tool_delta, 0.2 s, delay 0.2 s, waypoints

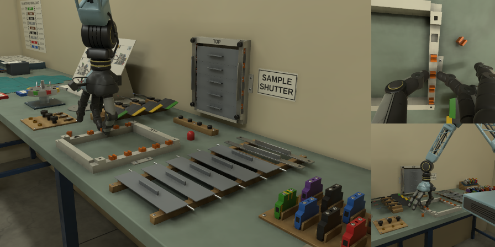R -257 335 1095, -4 100 4, -62 -6 78, 16, tips 0 -21 176, 30 103 172, 0 18 178, -30 104 171. Camera 1225, 0 29 96, 100 0 0

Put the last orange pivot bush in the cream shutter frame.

R500501494500500498507t500496500i500520486m500505500r500520486
